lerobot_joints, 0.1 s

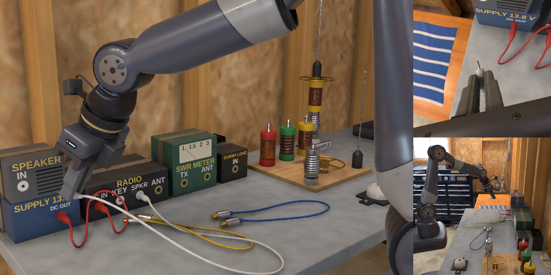R joints -13 22 89 -3 40 7, 565 110 991, 47 7 -88, 14 -99 -1, 10. Torso joints 433. Camera 42 581 1256, 49 -83 -26, -86 -51 0
{"j1.pos": -13.1, "j2.pos": 22.0, "j3.pos": 89.4, "j4.pos": -3.1, "j5.pos": 40.3, "j6.pos": 7.1, "grip.pos": 9, "t1.pos": 433.4}

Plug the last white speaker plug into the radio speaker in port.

{"j1.pos": -15.7, "j2.pos": 27.0, "j3.pos": 77.7, "j4.pos": -13.2, "j5.pos": 49.3, "j6.pos": 28.4, "grip.pos": 0, "t1.pos": 433.4}
